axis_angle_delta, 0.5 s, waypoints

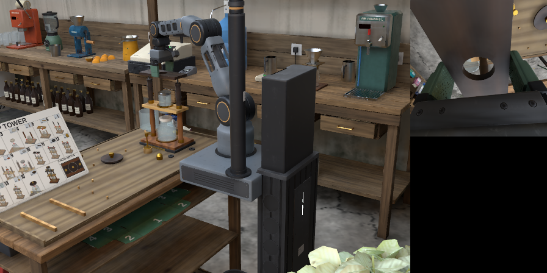R 547 -155 355, 1 1 -100, 1 100 1, 83. Base. Camera -904 1451 833, 57 -75 -34, -80 -60 -4

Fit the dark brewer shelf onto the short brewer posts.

position: 0.0 0.0 -1.0; gripper: 7.4
base: 0.0 0.0 0.0
